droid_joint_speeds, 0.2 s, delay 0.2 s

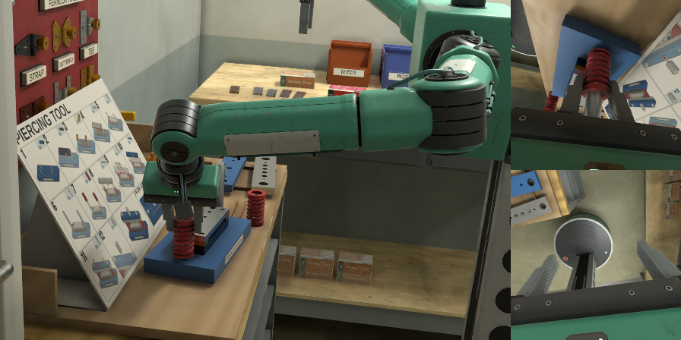R joints 119 51 -86 123 -60 101 -104, 409 -201 341, 0 0 -100, 0 -100 0, 110. L joints 104 84 -113 82 -57 81 -90, 513 578 106, 5 -50 -87, 99 12 -1, 34. Torso joints 615. Base. Camera 254 1670 566, 13 -94 -31, -99 -16 6

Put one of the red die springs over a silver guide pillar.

[0.00, 0.00, 0.00, 0.00, 0.00, 0.00, 0.00, 0.00, 0.00, 0.00, 0.00, 0.00, 0.00, 0.00, 0.00, 1.00, 0.000, 0.000, 0.000, 0.00]
